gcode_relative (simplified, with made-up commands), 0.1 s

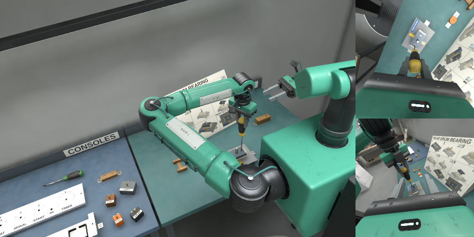R 485 -133 300, 19 94 -28, 96 -23 -13, 55. L 452 22 235, -1 -2 -100, 92 38 -1, 29. Base. Camera -304 523 1074, 73 -21 -66, -37 -92 -12

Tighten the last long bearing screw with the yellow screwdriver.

T2 G91 G1 X0.0 Y-0.8 Z-0.2 A0.1 B0.1 C7.5 S0.0
